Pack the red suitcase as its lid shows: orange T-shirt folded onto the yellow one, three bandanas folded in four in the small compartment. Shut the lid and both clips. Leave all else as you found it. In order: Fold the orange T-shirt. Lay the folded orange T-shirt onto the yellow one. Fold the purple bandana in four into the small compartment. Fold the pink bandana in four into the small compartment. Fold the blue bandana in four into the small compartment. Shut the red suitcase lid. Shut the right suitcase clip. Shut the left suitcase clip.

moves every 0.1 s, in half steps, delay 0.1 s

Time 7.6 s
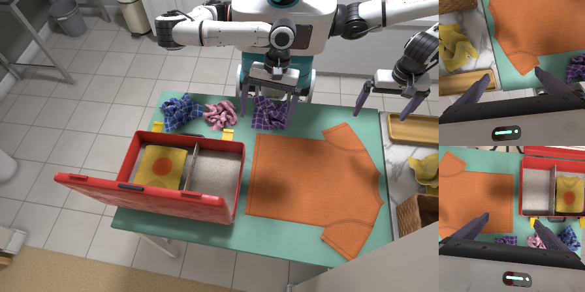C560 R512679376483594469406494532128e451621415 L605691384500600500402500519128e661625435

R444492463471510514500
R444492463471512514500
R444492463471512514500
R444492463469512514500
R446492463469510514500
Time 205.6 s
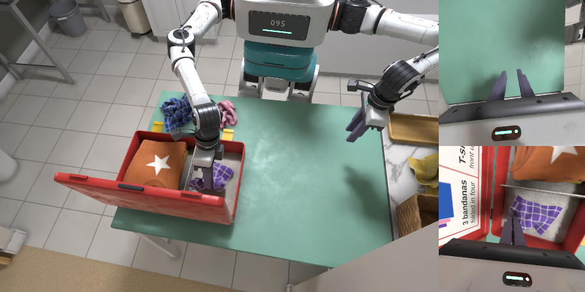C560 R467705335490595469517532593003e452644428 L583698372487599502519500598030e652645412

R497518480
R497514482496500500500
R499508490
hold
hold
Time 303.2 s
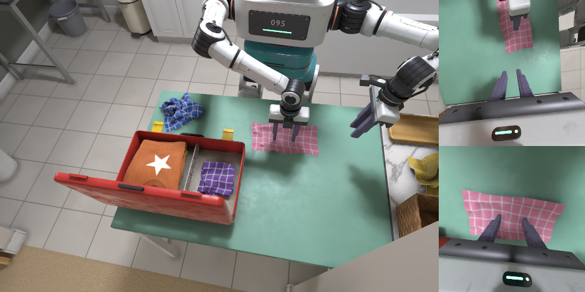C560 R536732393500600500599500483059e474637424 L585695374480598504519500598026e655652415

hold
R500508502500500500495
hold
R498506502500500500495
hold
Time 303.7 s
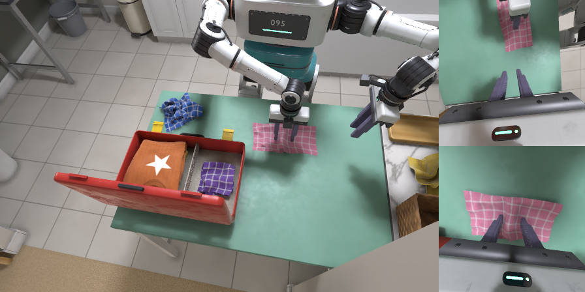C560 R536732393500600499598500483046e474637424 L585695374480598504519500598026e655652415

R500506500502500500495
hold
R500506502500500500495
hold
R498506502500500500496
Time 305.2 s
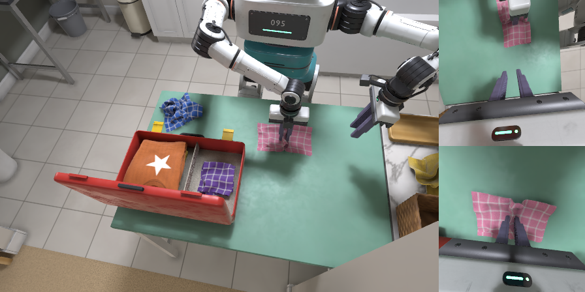C560 R536732393500600499599500483014e473637424 L585695374480598504519500598026e655652415

hold
hold
hold
R500506502500500500495
hold
hold
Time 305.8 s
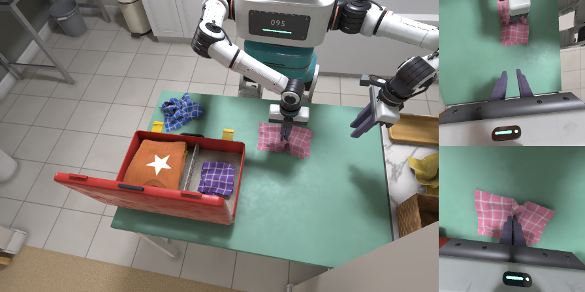C560 R536732393500600499598499483003e473637424 L585695374480598504519500598026e655652415

hold
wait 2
R498490500
R498474502502500498500
R498460500
R498456500500498496500
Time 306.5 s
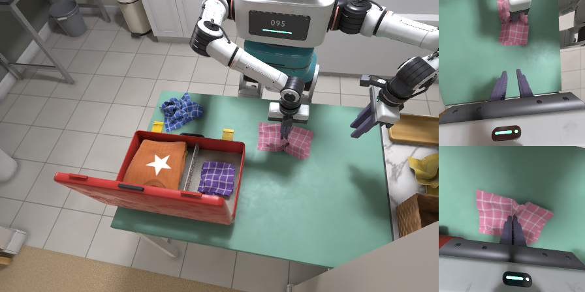C560 R536729393501600500598499482003e472636424 L586695373480598504519500598026e655652415

R498456500
R498456500500496498500
R498452500498494498500
R496448500496490498500
R494446498496488498500
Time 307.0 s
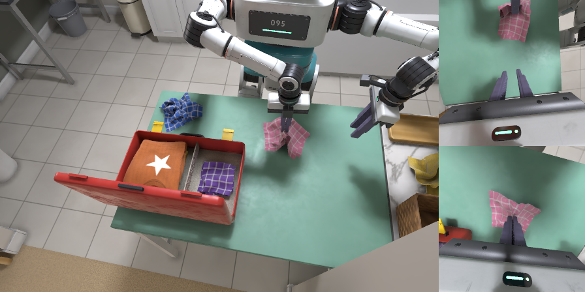C560 R535716393504600498599496486003e469630427 L585695373480598504519500598026e655652415

R494446498496488498500
R494450496496488500500
R494456496496488500500
R492464497496486500500
R492472497496484500500
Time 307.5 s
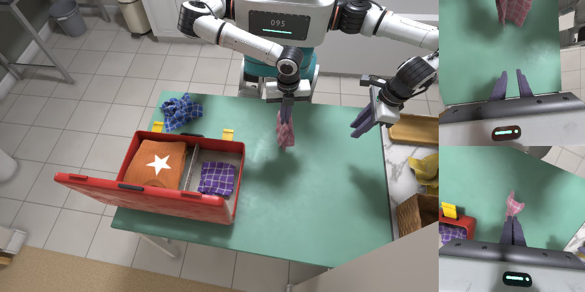C560 R533703392505600494600495498003e465623430 L585695373480598504519500598026e655652415

R492476497494482502500
R492476497494482504500
R492478495494480504500
R490480493494480504500
R490480495496482504500
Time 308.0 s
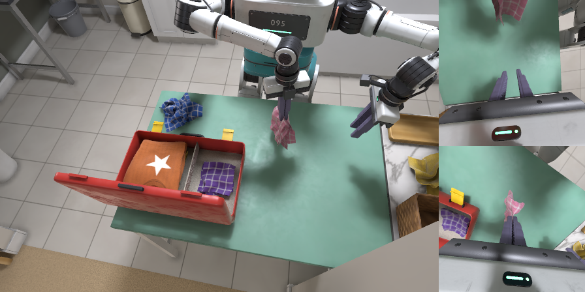C560 R531696391504599490599498516003e463621432 L585695373480598504519500598026e655652415

R490480495496482504500
R490482495494480504500
R488484495494478504500
R488484493494480504500
R487484491494480504500
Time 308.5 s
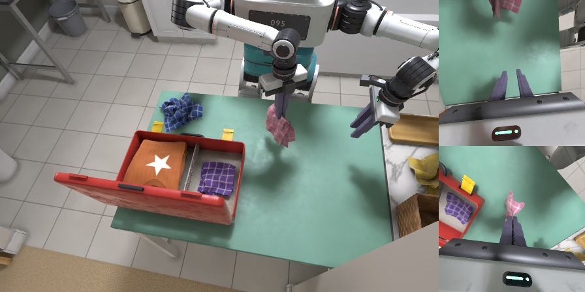C560 R528691389502599486594503534003e461619433 L585695373480598504519500598026e655652415

R488486493494480504500
R486486493494480504500
R483486491494478504500
R483488489494478504500
R483490491494480504500
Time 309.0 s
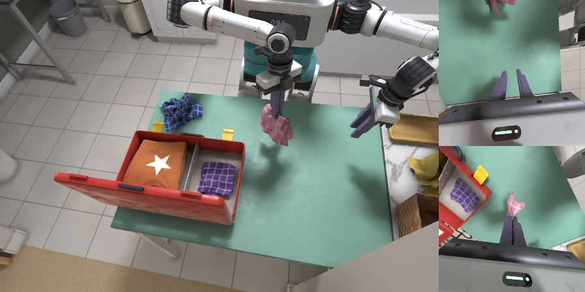C560 R524687387501598480585509552003e457618435 L585695373480598504519500598026e655652415

R483490491494480504500
R481488489494480504500
R481490489496480504500
R488494495498488504500
R498498498498496502500
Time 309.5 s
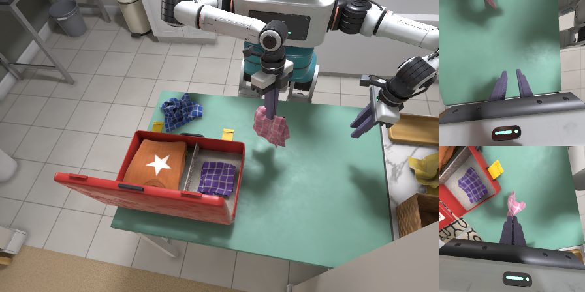C560 R519684384502597476574515566003e453618437 L585695373480598504519500598026e655652415

hold
R500500500
hold
hold
R494494494498494502500
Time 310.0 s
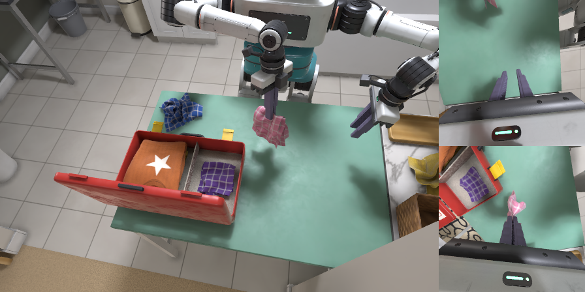C560 R519684384501597476573516566003e453618437 L585695373480598504519500598026e655652415

R483486489496484504500
R477484487496480506500
R473488486495480508500
R471490484495480510500
R469490484495482510500
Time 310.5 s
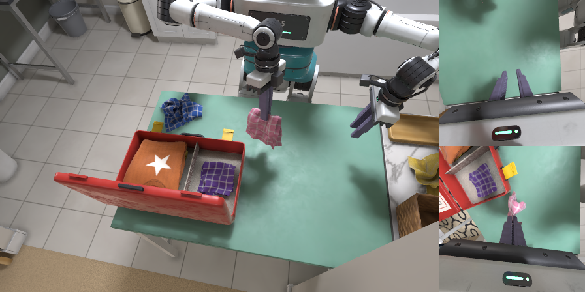C560 R514681381500596472562522575003e450618438 L585695373480598504519500598026e655652415

R467490482495482510500
R465492480495480510500
R463494478497482508500
R463494478497482508500
R461494478495482510500e483498513
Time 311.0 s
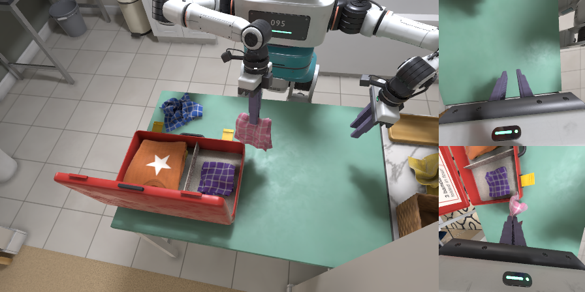C560 R505679376497595468546530584003e446618440 L585695373480598504519500598026e655652415

R463496478495482510500
R462496476495482508500
R460500474495484508500
R458502473493490508500
R456502471492494506500
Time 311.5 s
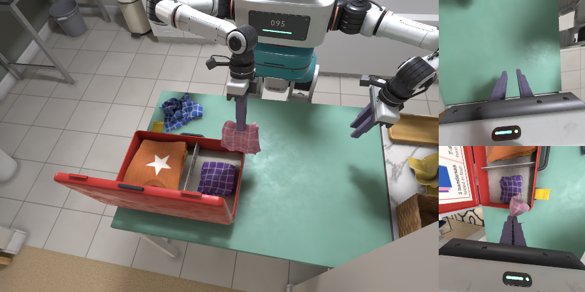C560 R494678369494592462529538588003e441619443 L585695373480598504519500598026e655652415

R454502469492494506500
R452504467492494506500
R452504465492494504500
R454504463490494505500
R460506462490494505500
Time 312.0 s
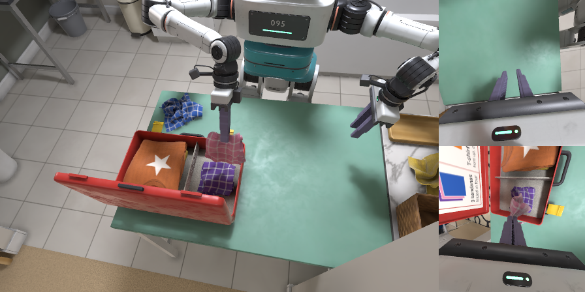C560 R481679360492589455522545586003e435623444 L585695373480598504519500598026e655652415

R464506462492496506500
R470508462492496506500
R476508461490496505500
R478514461490498503500
R479518459490500503500
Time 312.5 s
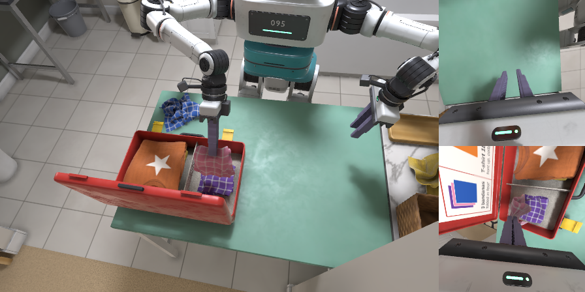C560 R472681349490585448516553583003e433626444 L585695373480598504519500598026e655652415

R485522459490500503500
R488524463490500501500e503512492
R490526469490500501500
R492528472490500503500
R495532476490500503500
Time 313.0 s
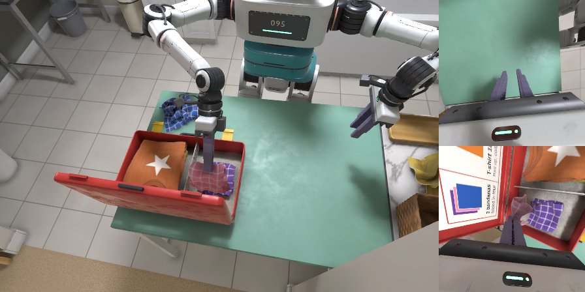C560 R469688339489580441515560578003e434630442 L585695373480598504519500598026e655652415

R497532480490500501500
R499524490
hold
R500500500
hold
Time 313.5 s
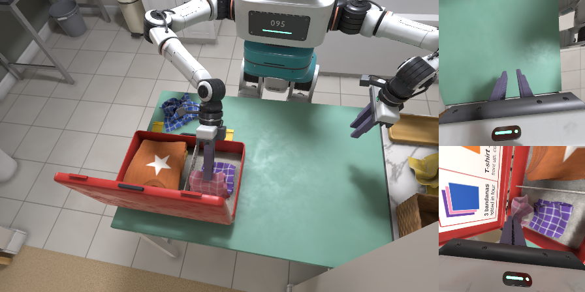C560 R468693336488577437515564575003e434634440 L585695373480598504519500598026e655652415

hold
hold
hold
hold
hold
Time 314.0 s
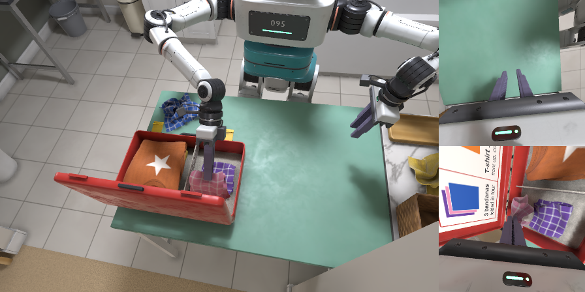C560 R468693336488577437515564575003e434634440 L585695373480598504519500598026e655652415

hold
hold
hold
R500500500508498500500
R500498502516500499500
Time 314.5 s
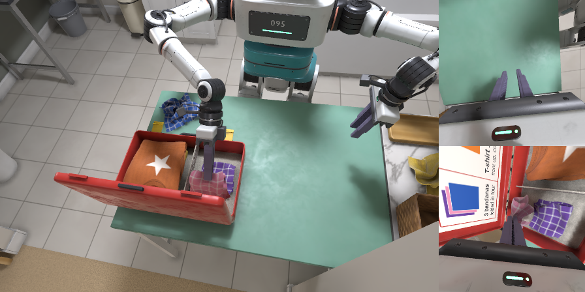C560 R468694336488577438515564576003e434634440 L585695373480598504519500598026e655652415

R502498502522500497500
R502498502526500496500
R502498502528500494500
R502496504528500494500
R502496504528500494500
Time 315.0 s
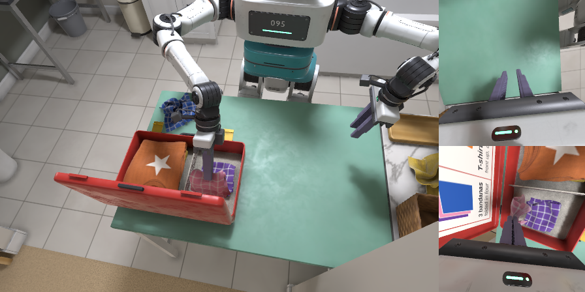C560 R468693337492590457517544588003e442635435 L585695373480598504519500598026e655652415

R502496504528500496500
R502498502524500497500
R500498502518500497500
R500498500510500499500
hold
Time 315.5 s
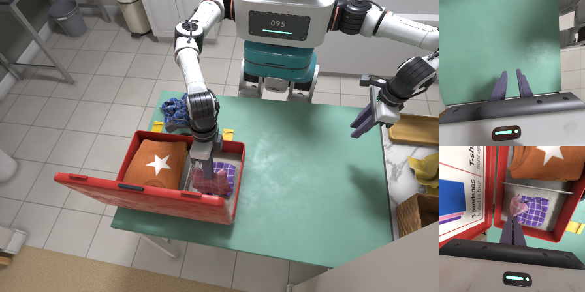C560 R469692338496597477518523596003e459637427 L585695373480598504519500598026e655652415

hold
hold
R498500500
hold
hold
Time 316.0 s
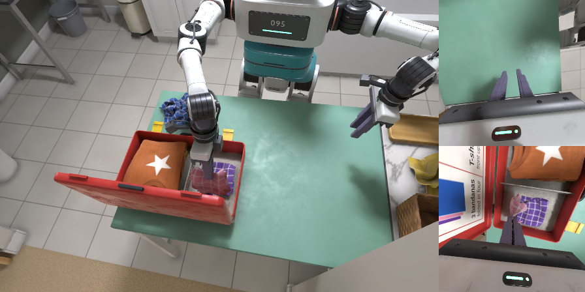C560 R469692338495597478518523596003e461638426 L585695373480598504519500598026e655652415

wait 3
R501498514504500498500
R504496528508500498500
R506494536510500497500
R506496540512500497500
R507496542514500497500
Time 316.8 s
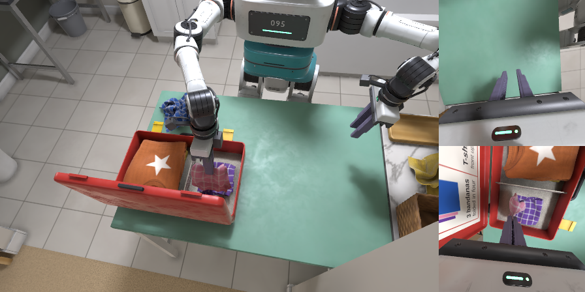C560 R470691342496598482518518597003e458636427 L585695373480598504519500598026e655652415

R507498544514500497500
R509498546514500495500
R509500546516500495500
R507502544518500497500
R509504542518500497500
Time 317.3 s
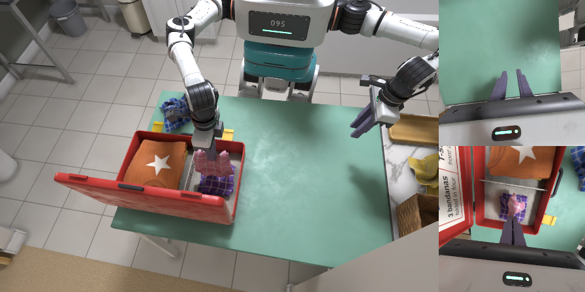C560 R472691354500600494519506598003e452635429 L585695373480598504519500598026e655652415

R506504538516500497500
R506506536516500497500
R506508534516500497500
R506508530516500497500
R503506524514500497500
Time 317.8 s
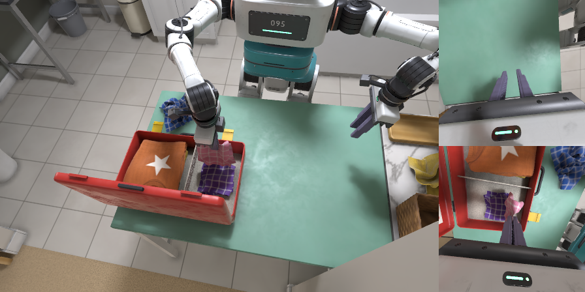C560 R473692364502600509519490598003e452636429 L585695373480598504519500598026e655652415

R503506520510500497500
R503504512506500500500
hold
hold
hold
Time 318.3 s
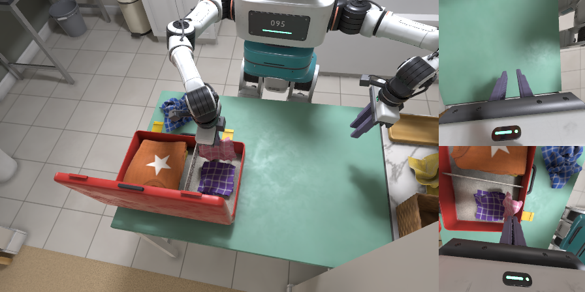C560 R474693368503598517518482597003e453637429 L585695373480598504519500598026e655652415

hold
hold
hold
hold
hold
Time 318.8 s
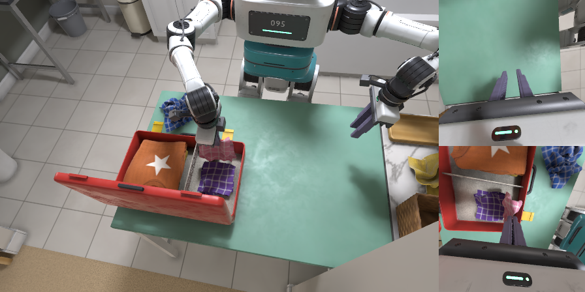C560 R474693368503598517518482597003e453637429 L585695373480598504519500598026e655652415

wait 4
R500508496
R498516494
R498520492498500500500
R497520488
R497518488498500500500
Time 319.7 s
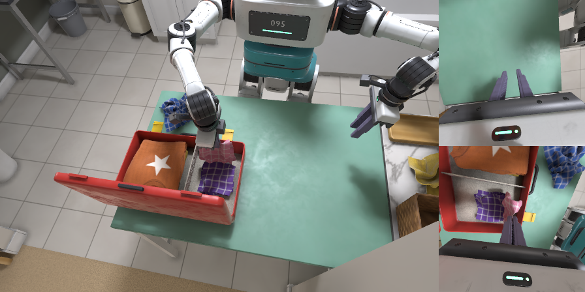C560 R474696367503599517518483597003e453638428 L585695373480598504519500598026e655652415

R499520486498500500500
R497520484496500500500
R497520482494500502500
R497518480492500502500
R497518476492500502500
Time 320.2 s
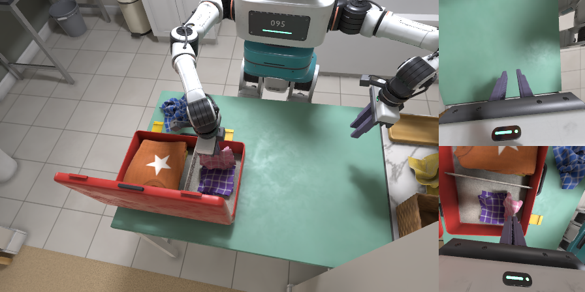C560 R473702363503599514519486597003e455641427 L585695373480598504519500598026e655652415

R494518474492500500500
R494518474492500500500
R495518476492500502500
R495518476492500502500
R494518474490500501500
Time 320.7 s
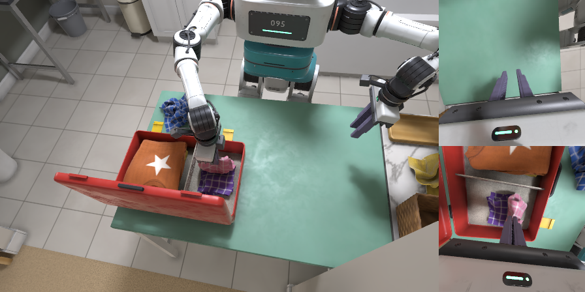C560 R472707357501600507519493598003e456644426 L585695373480598504519500598026e655652415

R497520476490500501500
R497520476490500503500
R495518476490500503500
R495518476490500503500
R495520478492500500500
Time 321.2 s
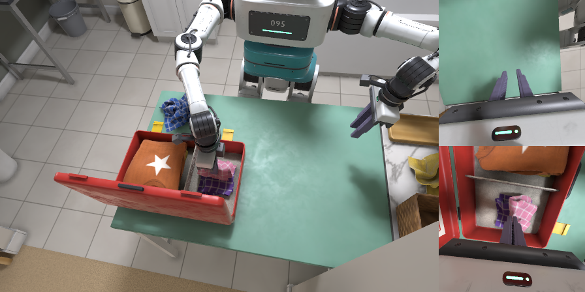C560 R471712350500600498519502598003e457646425 L585695373480598504519500598026e655652415

R497520478492500500500
R497518478492500502500
R497516480492500502500
R497516482492500500500
R495516482494500500500
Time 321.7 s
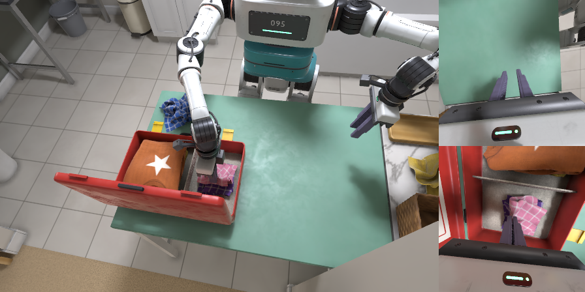C560 R470717344498600490519510598003e458649425 L585695373480598504519500598026e655652415

R495516482494500502500
R499514484494500502500
R499512486494500500500
hold
R498502498
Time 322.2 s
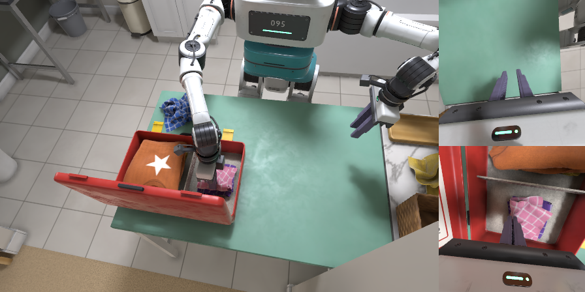C560 R469721340497599485519515597003e459652424 L585695373480598504519500598026e655652415

hold
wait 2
R500500500500500500511
R500504500
R500508500500500500521
hold
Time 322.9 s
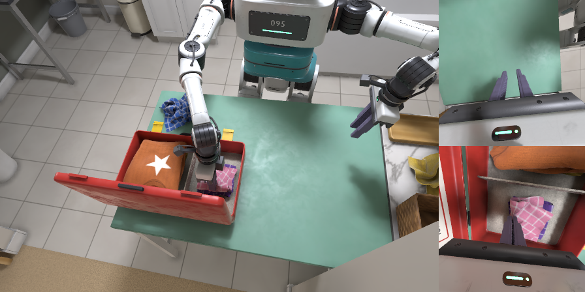C560 R469721340498599484519516597003e458652424 L585695373480598504519500598026e655652415

hold
hold
hold
hold
R500500498
R498494492498500502500
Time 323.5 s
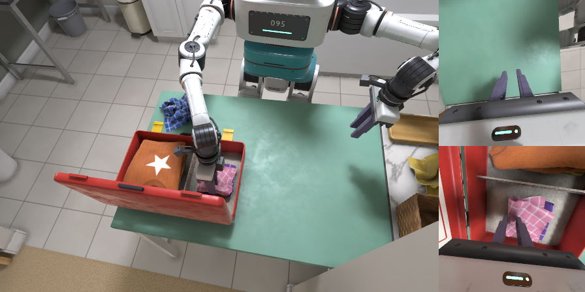C560 R469722340498599484519516597024e458652424 L585695373480598504519500598026e655652415

R499486486494498502500
R497478482492498502500
R497474482492500502500
R499472486
R500470494496500500500
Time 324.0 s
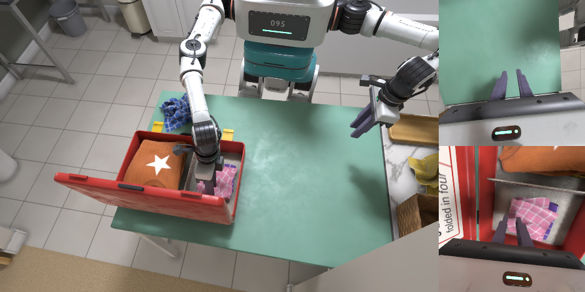C560 R468717336496598479518521596024e459651424 L585695373480598504519500598026e655652415

R502468502496500500500
R504468508
R509470511
R509474515498500500500
R509476519
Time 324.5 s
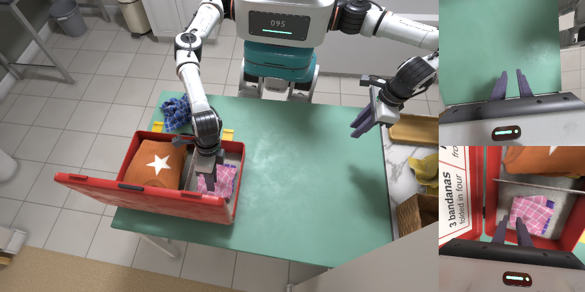C560 R470709337495597477518523596024e456646426 L586695373480598504519500598026e655652415

R509480519e481474511
R507488512e492480506
Re496494504
hold
hold
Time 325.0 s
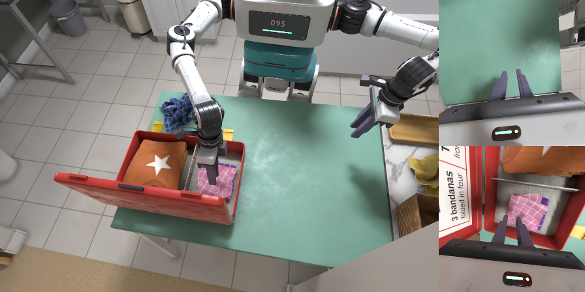C560 R471705340495597476518524595024e452641428 L585695373480598504519500598026e655652415

R499508512504500500476
R496518524510500499500
R494526530512500501500
R494530530512500501500
R496534532514502499500
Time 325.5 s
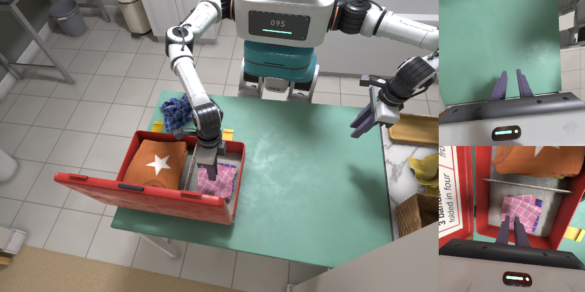C560 R470710345495598483518518597003e450642428 L585695373480598504519500598026e655652415

R496536532514502499500
R498538530514500501500
R500538528514500501500
R500540526512500501500
R499538520510500501500
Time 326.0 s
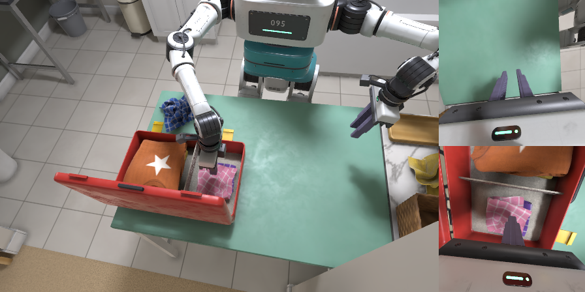C560 R469720354495600495518505598000e450646428 L586695373480598504519500598026e655652415

R501536512
R504532504504500500500
R508520498
R512506495
R512498493
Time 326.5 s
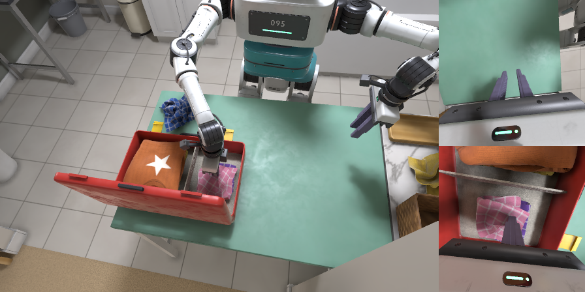C560 R470727355494600500518501598000e452651427 L585695373480598504519500598026e655652415

R514498493
R516500493
R514500495
R514500495
R514500493
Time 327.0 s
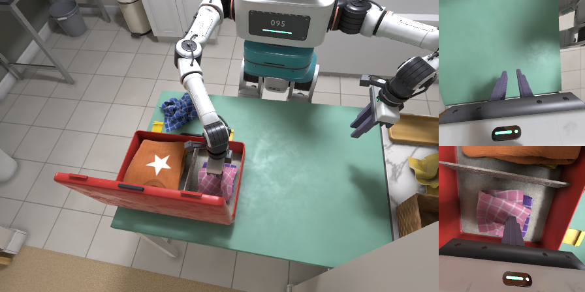C560 R474727354494600500518501598000e455651425 L585695373480598504519500598026e655652415

R516500493
R516500495
R516498495
R516498493
R516498493
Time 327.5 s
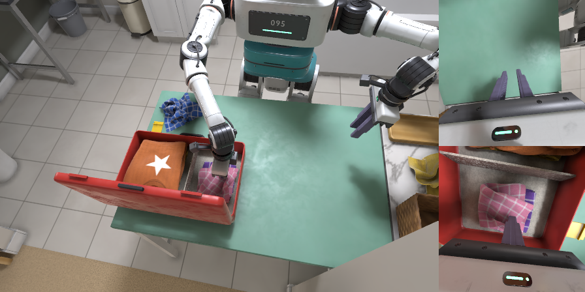C560 R478727352494600500518501598000e460652424 L585695373480598504519500598026e655652415

R514498495
R510498497
hold
hold
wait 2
R506496496498500500500
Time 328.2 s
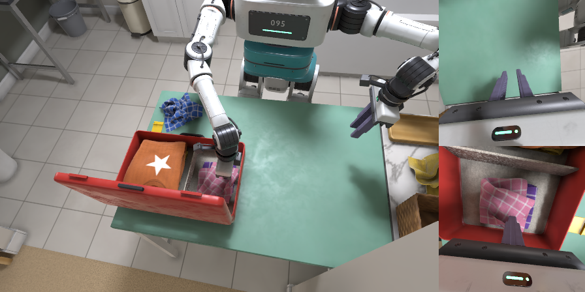C560 R481726351494600500518501598000e463652423 L585695373480598504519500598026e655652415

R513494491
R516492493
R514492495500500498500
R508488498498502496500
R506486500496500496500
